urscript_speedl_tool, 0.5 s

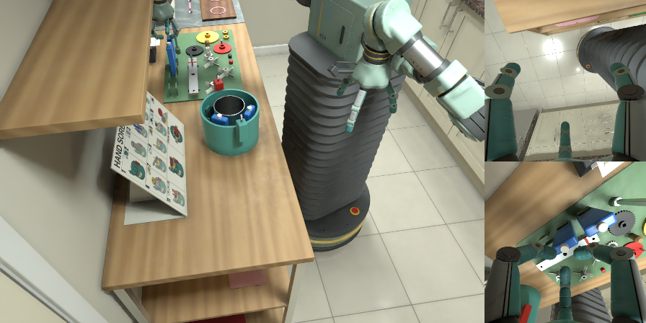R -331 728 1340, 0 100 0, 83 0 55, 30, tips 0 -23 133, 20 11 133, -20 11 132. L 292 592 698, 0 100 0, -47 0 88, 142, tips 0 82 147, 71 -41 147, -71 -41 147. Base. Camera 1780, -2 75 66, 100 3 0

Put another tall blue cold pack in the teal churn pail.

speedl(in_tool([-0.001, 0.001, 0.034, 0.00, 0.00, 0.00]), a=5) # right
rq_move(202) # right
set_thumb([0.000, 0.000, 0.000]) # right
set_index([0.000, 0.000, 0.000]) # right
set_middle([0.000, 0.000, 0.000]) # right
speedl(in_tool([0.000, -0.001, 0.000, 0.00, 0.00, 0.00]), a=5) # left
rq_move(0) # left
set_thumb([0.000, 0.000, 0.000]) # left
set_index([0.000, 0.000, 0.000]) # left
set_middle([0.000, 0.000, 0.000]) # left
set_base([0.000, 0.000, 0.000])
